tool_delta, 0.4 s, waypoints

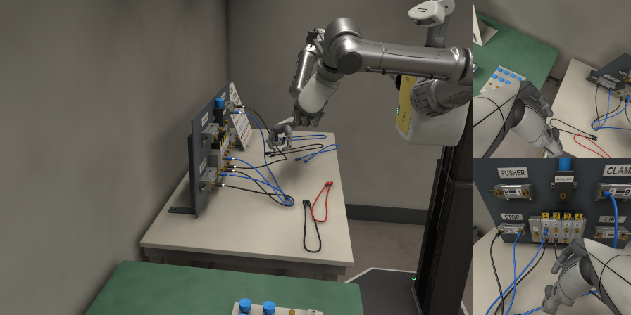R 170 596 1563, -10 83 -54, -93 12 35, 12, tips 16 31 122, 18 71 124, 6 47 80, -11 44 71. L 193 296 1033, 24 66 71, 67 -64 38, 12, tips 16 -30 122, 18 -71 123, 6 -47 80, -11 -43 71. Base. Camera 759, 0 37 93, 100 0 0

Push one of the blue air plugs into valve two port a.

R493470628520499446499t500500500i500499500m500500500r500499500 L500500500500500500501t500500500i500500500m500500500r500500500 B500500500
